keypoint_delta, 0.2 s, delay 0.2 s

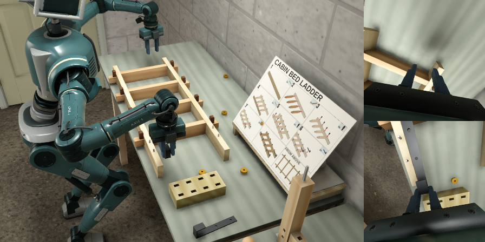R -47 852 950, 0 100 0, 94 0 34, 21. L -146 851 1706, 0 100 0, 82 0 57, 39. Base. Camera 964, 0 60 80, 100 0 0

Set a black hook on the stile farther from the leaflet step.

R491501497519500507480501493 L500500500 B500500500
